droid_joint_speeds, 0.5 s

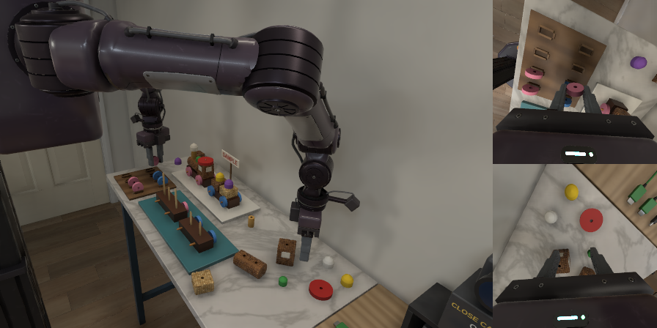R joints 92 48 -127 83 -55 5 -7, 500 -332 87, 0 -1 -100, -73 -69 1, 57. L joints 83 68 -117 111 -59 -14 57, 370 317 81, 1 0 -100, 95 31 1, 30. Torso joints 856. Base. Camera 10 -756 604, 53 73 -43, 82 -57 4

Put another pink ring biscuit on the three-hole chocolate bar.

[0.00, 0.00, 0.00, 0.00, 0.00, 0.00, 0.00, 0.48, -0.12, -0.32, 0.17, 0.03, -0.13, -0.08, 1.07, 0.74, 0.000, 0.000, 0.000, 0.000]
